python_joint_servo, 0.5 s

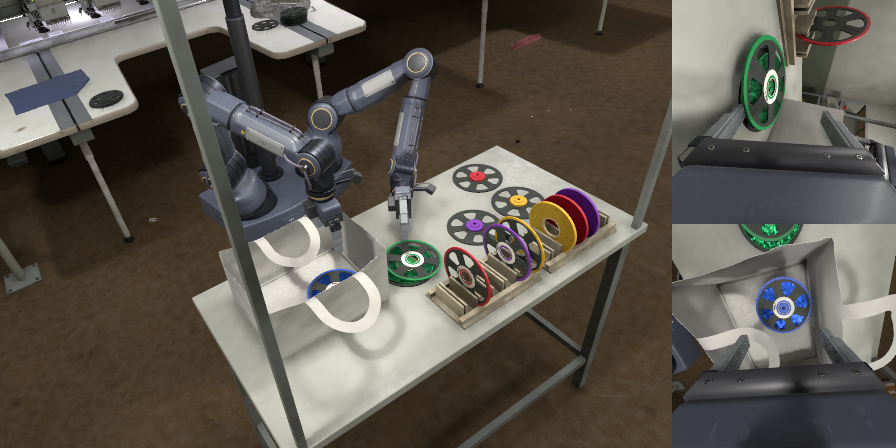R joints -15 28 -5 84 -18 73 -55, 501 -174 207, 0 0 -100, 95 -30 0, 103. L joints 35 52 24 123 -55 -37 67, 501 91 44, 66 -67 -34, 24 -25 94, 110. Torso joints 521. Base. Camera 1311 -748 1051, -62 46 -63, 66 74 -11
right.servo_j([-0.268, 0.487, -0.081, 1.469, -0.320, 1.266, -0.965])
right.gripper.move(0.103)
left.servo_j([0.608, 0.914, 0.420, 2.139, -0.953, -0.642, 1.171])
left.gripper.move(0.110)
torso.move(0.521)
base.move(0.000, 0.000, 0.000)

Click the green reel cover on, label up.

left.servo_j([0.673, 0.806, 0.446, 2.205, -1.016, -0.616, 1.229])
left.gripper.move(0.070)
